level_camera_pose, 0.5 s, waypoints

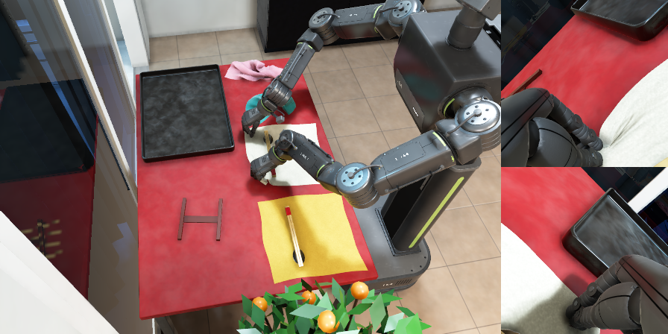R 10 1148 994, 0 100 0, -99 0 -16, 0, tips 13 36 106, 21 39 104, 4 37 105, -8 36 47, -18 35 43. L 40 1147 804, 0 100 0, 99 0 16, 0, tips 13 -30 106, 21 -40 105, 6 -42 106, -8 -36 47, -18 -35 43. Base. Camera 1161, 1 81 59, 100 -1 0
R503787498500600500401500484000t500500500i500500500m500500500r500500500l500500500 L510787451500600500599500516000t500500500i500500500m500500500r500500500l500500500 B500500500

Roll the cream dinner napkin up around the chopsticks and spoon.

R503785499500600500401500484000t500508497i498499499m500500499r500500501l501499501 Lt501485495i498505498m499507496l501501501
